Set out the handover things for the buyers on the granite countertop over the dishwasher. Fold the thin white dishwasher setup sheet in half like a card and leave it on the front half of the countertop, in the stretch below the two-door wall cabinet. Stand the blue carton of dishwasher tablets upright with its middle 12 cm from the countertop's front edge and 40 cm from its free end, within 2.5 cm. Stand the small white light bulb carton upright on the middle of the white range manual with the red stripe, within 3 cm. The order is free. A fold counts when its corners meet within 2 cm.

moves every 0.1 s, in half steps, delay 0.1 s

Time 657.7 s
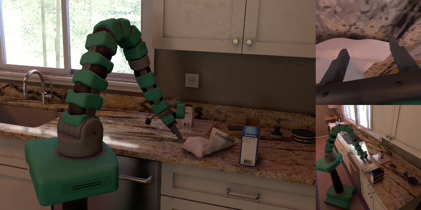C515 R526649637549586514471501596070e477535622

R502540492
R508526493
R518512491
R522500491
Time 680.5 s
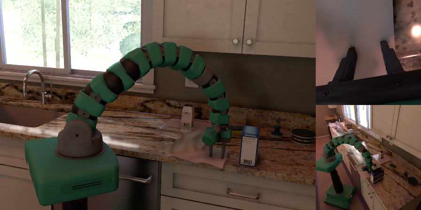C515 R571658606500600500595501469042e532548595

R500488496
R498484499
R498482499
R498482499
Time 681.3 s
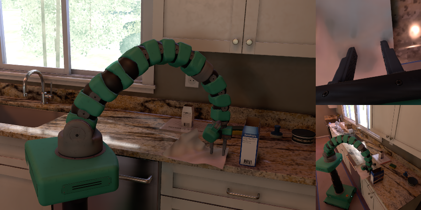C515 R572654605500600500595500469042e531545594

hold
hold
hold
R496480494500500500513
R491462487500502500500
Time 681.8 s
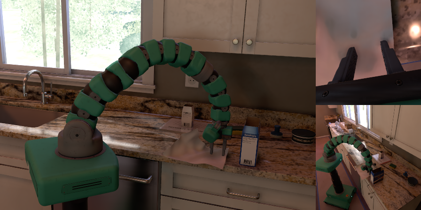C515 R572653605499600500595501469042e530544594

R485442475504506500500
R482434467510510498500
R480442459519518498500e475444446
R475462459522524500500e483456434
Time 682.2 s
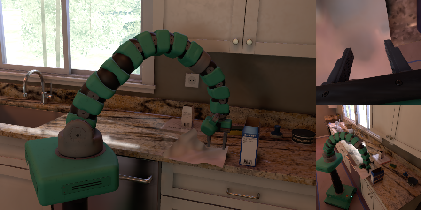C515 R567642598501600508592503461055e525532587

R481468457525526499500
R477474460527526500500
R478472458526526497500
R478472458526526497500
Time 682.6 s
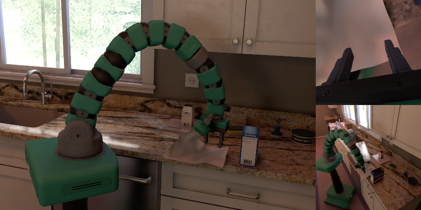C515 R562636590506596527583510445055e522524567

R477478460526526501500
R482482465525524503500
R478494472525524508500
R482502478526524510500
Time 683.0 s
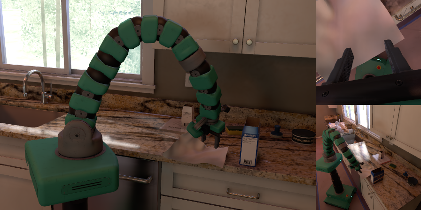C515 R557633583511589544571524434055e519523545

R484508481527524513500
R481512484526522515500
R480512486525520517500
R482512487526520515500
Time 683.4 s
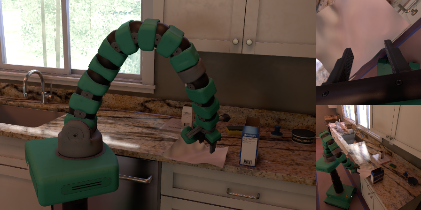C515 R553636580511580559556544430055e519531527

R485512486526522515500
R483512485526522515500
R483512485526522515500
R484512483526522515500
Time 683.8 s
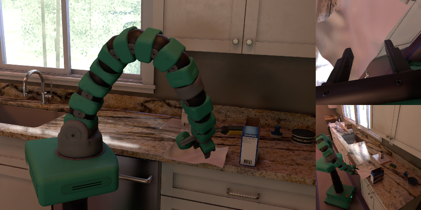C515 R550639577514568572539563433055e517542510

R483512485526522515500
R482512487526520515500
R483512485526520515500
R485512484526522515500
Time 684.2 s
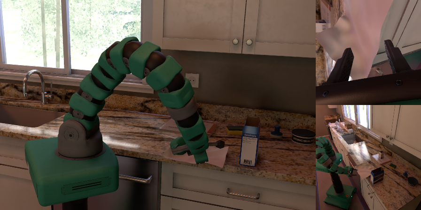C515 R546642574520555581520579442055e511555496

R485512484526520515500
R486514487526518515500
R487522494530514512500
R488526501534510508500
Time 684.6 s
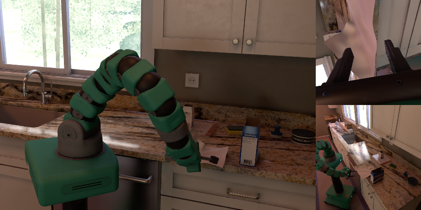C515 R544645572527542587506589456055e507566487

R494530504535506506500
R495532506536504504500
R494530508533502505500
R495526506530502503500e524574509
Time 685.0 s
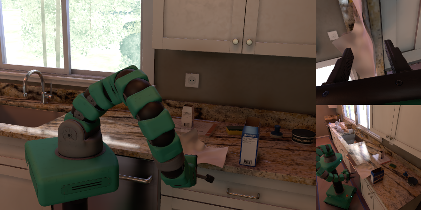C515 R543652573529516594500599483055e507591482

R497518505521504501500e524554509
R497514505515504501500e514540509
Re505520504
R500502500502500501500
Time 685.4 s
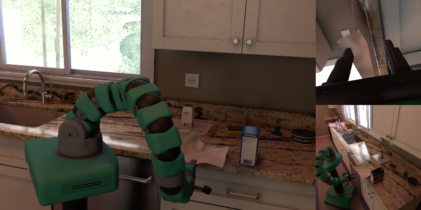C515 R542655574531505595499600495055e511600484

hold
hold
R503498512500500500485
R509498527
R517500544
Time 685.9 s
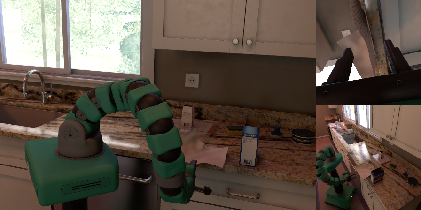C515 R543656576531505595498600496054e512600486

R521500552
R521500554e538502549
R519500549
R513500537
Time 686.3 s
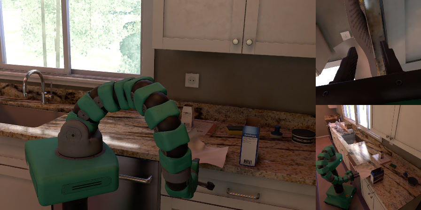C515 R548656587531505595498600496040e520600496

R509498531
R507496523
R506498520
R504498511
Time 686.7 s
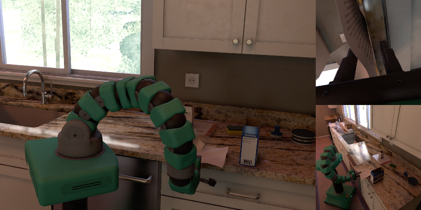C515 R550656593531505595498600496040e522600502

hold
hold
hold
R498498499500500500460
hold
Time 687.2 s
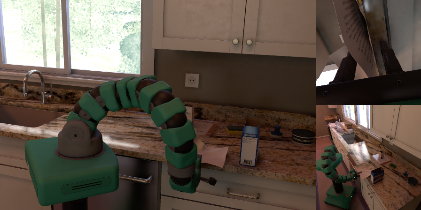C515 R550656594531505595498600496040e522600502

hold
hold
hold
hold
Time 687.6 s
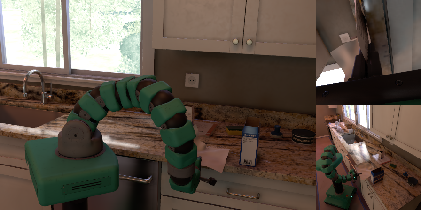C515 R550656594531505595498600496002e522600502

hold
R496498489
R493498481
R492496476
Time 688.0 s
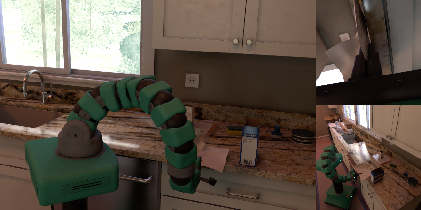C515 R550656593531505595498600496002e521600500

R492498480
R495498487
hold
hold
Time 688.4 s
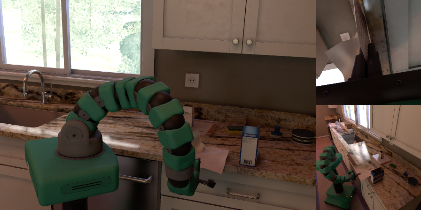C515 R548656589531505595498600496002e520600498

hold
R499498502500500500538
hold
hold
hold
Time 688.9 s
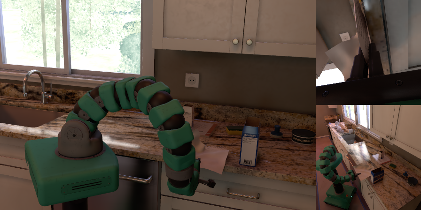C515 R548656589531505595498600496035e520600498

hold
hold
hold
hold
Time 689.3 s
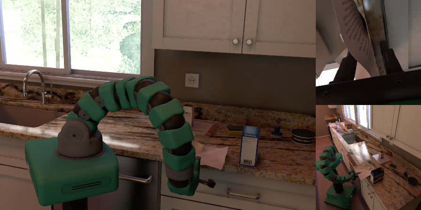C515 R548656589531505595498600496040e520600498

hold
hold
hold
hold
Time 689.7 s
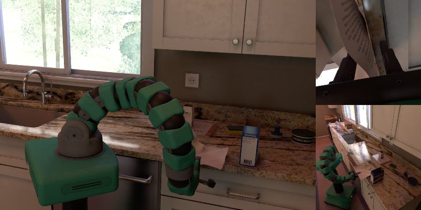C515 R548656589531505595498600496040e520600498

hold
hold
hold
hold
R503496508
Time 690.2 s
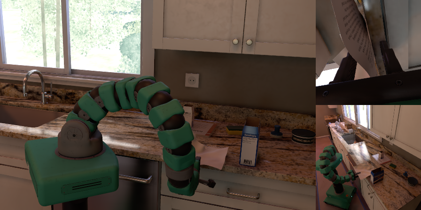C515 R548656589531505595498600496040e520600498

R505496518
R507498523
R507498519
R503498512
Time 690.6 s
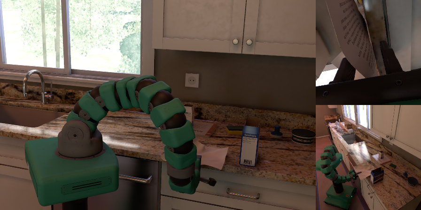C515 R550656594531505595498600495040e522600502

hold
hold
hold
R501498498501500498460
hold
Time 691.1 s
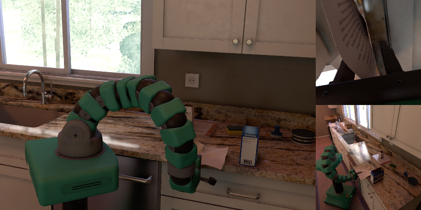C515 R550656594531505595498600496040e522600502

R498498499500500500500
R497496501
hold
hold
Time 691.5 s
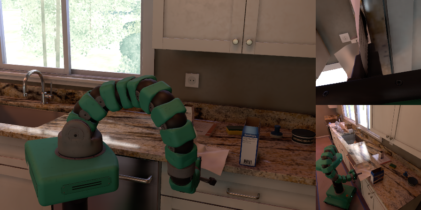C515 R550656594531505595498600496002e522600502

hold
hold
hold
hold
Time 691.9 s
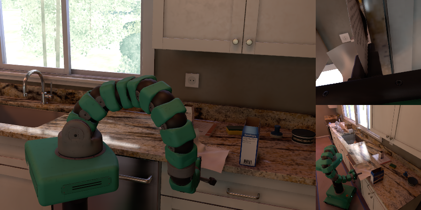C515 R550656594531505595498600496002e522600502

hold
hold
hold
hold
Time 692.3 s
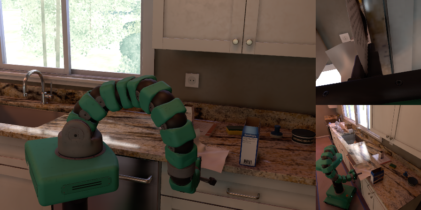C515 R550656594531505595498600496002e522600502

hold
R500484500498500495500
R501472503496500489500
R501468507493500481500e499478497
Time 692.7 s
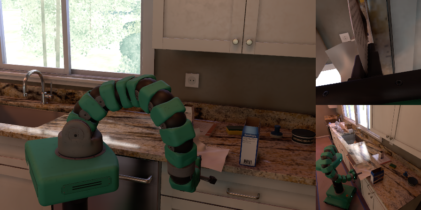C515 R550654594531505595502600494002e521599501

R503474512492498476500e508480506
R506480520491498472500e508488515
R505486527490498466500
R506490529489498464500e512496526
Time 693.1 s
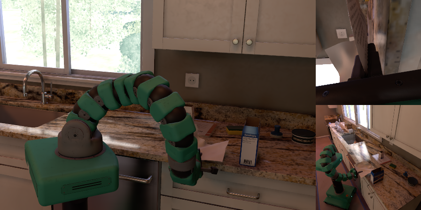C515 R551650598531505595523596487002e522595504

R506492529489498464500e513498528
R505492531490498464500e511498528
R505492531490498464500e515496529
R506492529488498465500
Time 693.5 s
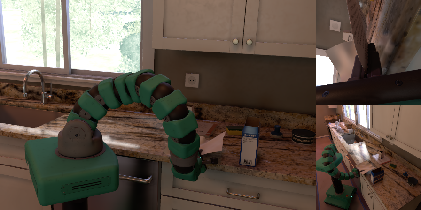C515 R553649605531504595548585480002e526595510

R506492529488498465500
R504492524489498464500e508498524
R501496516488498465500e509498518
R498498508488498465500e501500507
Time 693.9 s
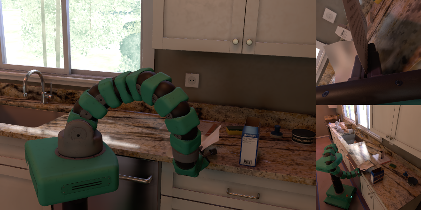C515 R554648610530505595567570475002e527594514

R497498505488500465500e502504505
R496498503490500466500e506504505
R495498502489498464500
R495500502489496464500
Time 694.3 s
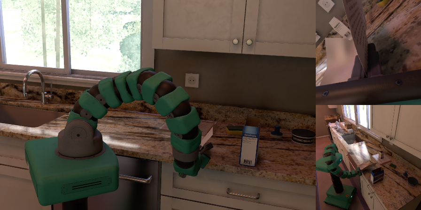C515 R553648611531505595585544470002e527594516

R496500503488498465500e501504503
R496500503488498465500e506502505
R496500503488498465500
R496502503488498465500
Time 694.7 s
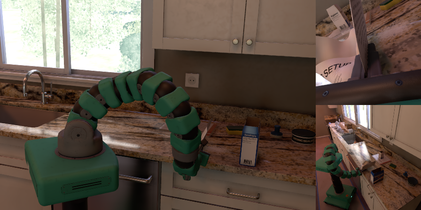C515 R553648612531506595593518469002e527594516

R495500502489498464500e502502501
R495502502490498466500
R497504501491498469500e503506504
R497504501490498471500
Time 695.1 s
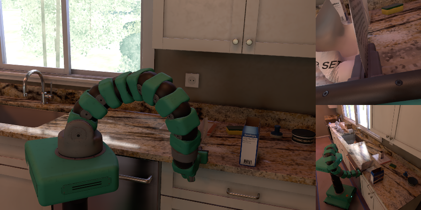C515 R552649613531505595595492470002e527595516

R496504500490498471500
R495502502490500471500e500502500
R495502502490500471500
R496502500491498472500
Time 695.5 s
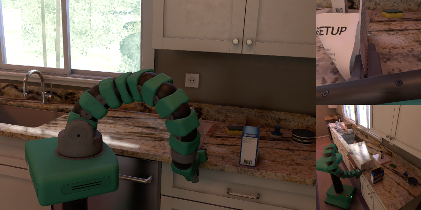C515 R551650613531506595591469472002e527596516

R496502500491498472500
R496502500491498472500e500502500
R496500500491498473500
R498500499493500479500e507500503
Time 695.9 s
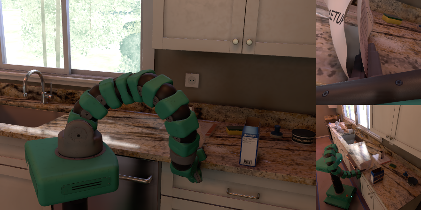C515 R550651613531506595583449476002e526597516

R497498501495500487500
hold
R500498500499500497500
hold
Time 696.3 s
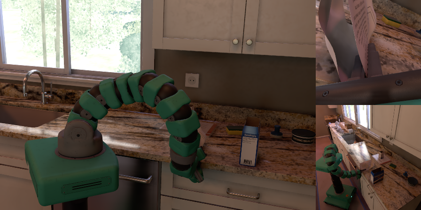C515 R550651613531506595579443478002e527597517

hold
hold
hold
hold
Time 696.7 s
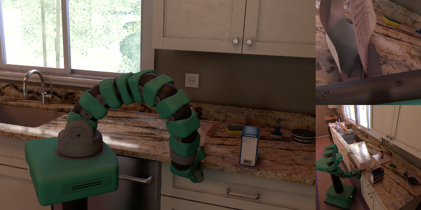C515 R550651613531506595579443477002e527597517

hold
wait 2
R498498499498498495500
R498500499497498488500
R497500501494500480500
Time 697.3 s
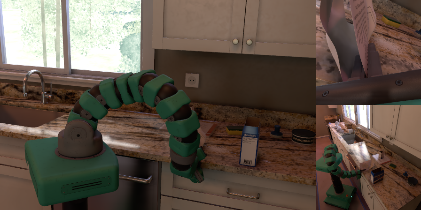C515 R550651613531506595578441479002e527597517

R496500500491500473500
R496502500488498470500
R496504500489498468500e504502502
R496504500490498466500
